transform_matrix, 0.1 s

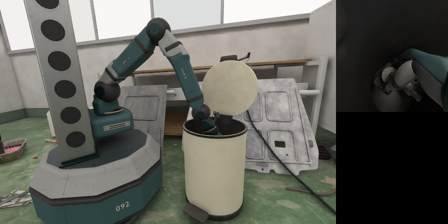R 438 -354 181, 34 31 -88, 3 -95 -32, 64, tips 15 7 126, 21 86 126, 4 86 125. Camera -90 -776 555, 50 83 -23, 85 -53 -6
matrix: 0.938 0.035 0.345 0.438 -0.080 -0.946 0.314 -0.354 0.337 -0.322 -0.885 0.181; gripper: 0.064; thumb: 0.015 0.007 0.126; index: 0.021 0.086 0.126; middle: 0.004 0.086 0.125

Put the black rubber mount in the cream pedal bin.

matrix: 0.939 0.044 0.341 0.439 -0.071 -0.946 0.317 -0.353 0.337 -0.322 -0.885 0.141; gripper: 0.048; thumb: 0.017 0.035 0.123; index: 0.021 0.063 0.123; middle: 0.005 0.073 0.122
